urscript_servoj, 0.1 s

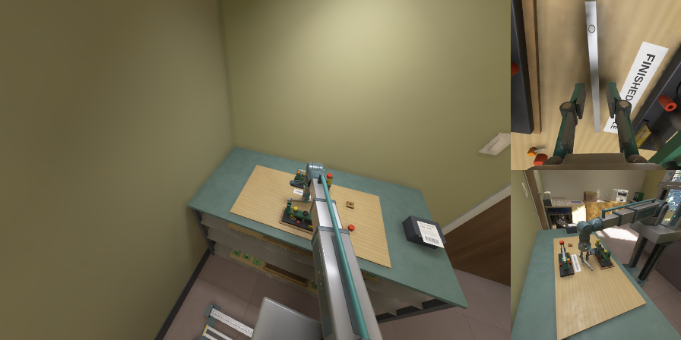R joints -13 84 109 108 0 -84 -93, 706 157 43, 1 0 -100, 96 28 1, 29. Torso joints 629. Base. Camera 32 201 844, 68 27 -69, 37 -93 0
servoj([-0.2353, 1.4693, 0.109, 0.108, -0.0023, -1.4637, -1.6224])
rq_move(177)
set_torso([0.629])
set_base([0.000, 0.000, 0.0000])

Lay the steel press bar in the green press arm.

servoj([-0.2353, 1.4482, 0.109, 0.109, -0.0023, -1.4427, -1.6222])
set_base([0.000, 0.000, 0.0002])
